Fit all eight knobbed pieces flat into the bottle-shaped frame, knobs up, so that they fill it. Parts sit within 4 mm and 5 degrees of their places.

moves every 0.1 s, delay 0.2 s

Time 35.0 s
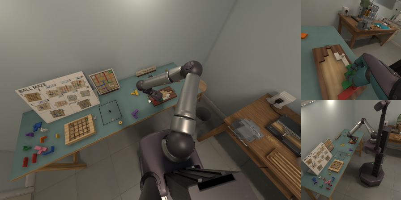C557 R517682373513595530592500460001t515535624i516559625m507545565r490542557l478541553e552583345

R500500500
R500501500499501500500
R500503500
R500504500
R501505500
R501505499
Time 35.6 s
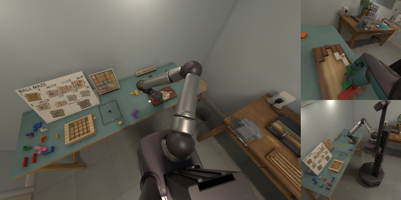C557 R518682373514595529591499460001t515535624i516559625m507545565r490542557l478541553e552584345

R501504499
R500502499
hold
hold
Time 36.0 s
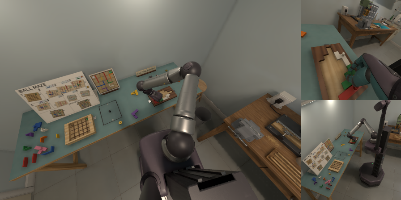C557 R518684373514595529591499459001t515535624i516559625m507545565r490542557l478541553e551585345

R501500498
R501501497500499501500
R501501497
R501501497
R501501498
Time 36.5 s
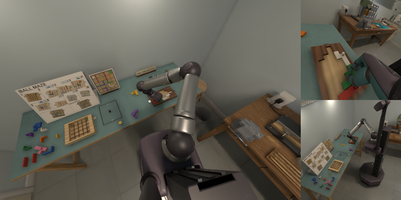C557 R518685373513595529591499460001t515535624i516559625m507545565r490542557l478541553e551585345

R501502499t501505498i501495498
R501502499t500502500i500498500
Rt500499500i500502500
R500500499t500497500i500504500
